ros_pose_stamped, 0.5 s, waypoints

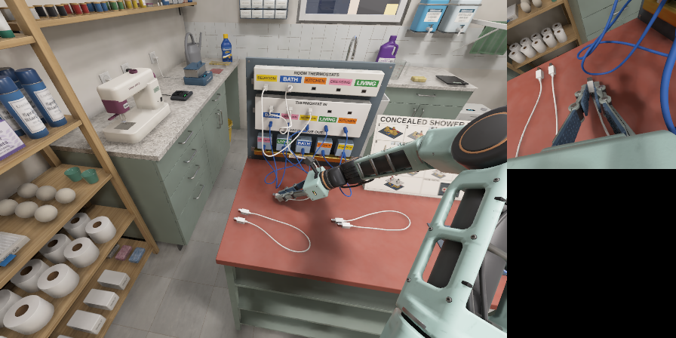R 575 132 37, 18 70 -69, 97 -24 0, 13. Base. Camera 6 150 636, 76 13 -64, 17 -99 0
pose: {position: {x: 0.5752, y: 0.1320, z: 0.0370}, orientation: {x: -0.723, y: -0.567, z: -0.312, w: 0.243}}
gripper: {position: 0.0129}
base: {forward: 0.0000, left: 0.0000, turn_left: 0.000}

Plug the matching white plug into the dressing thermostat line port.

pose: {position: {x: 0.5502, y: 0.0811, z: 0.1103}, orientation: {x: -0.749, y: -0.547, z: -0.296, w: 0.229}}
gripper: {position: 0.0000}
